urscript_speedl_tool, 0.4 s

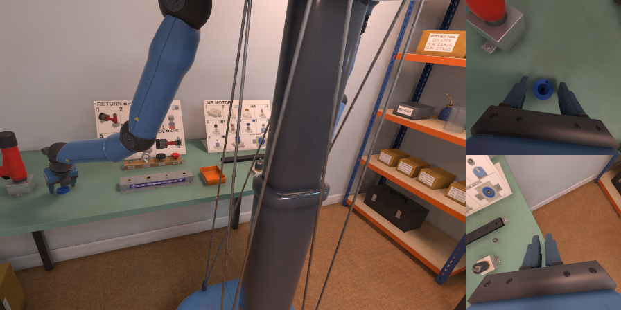R 452 402 1145, -4 87 50, 100 0 7, 13. L -626 579 810, -40 84 37, 68 0 74, 60. Base. Camera 603, 3 43 90, 100 -8 0

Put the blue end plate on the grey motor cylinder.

speedl(in_tool([0.000, 0.000, 0.000, 0.00, 0.00, 0.00]), a=5) # right
rq_move(219) # right
speedl(in_tool([-0.003, 0.002, 0.010, 0.00, 0.00, 0.00]), a=5) # left
rq_move(92) # left
set_base([0.000, 0.000, 0.000])
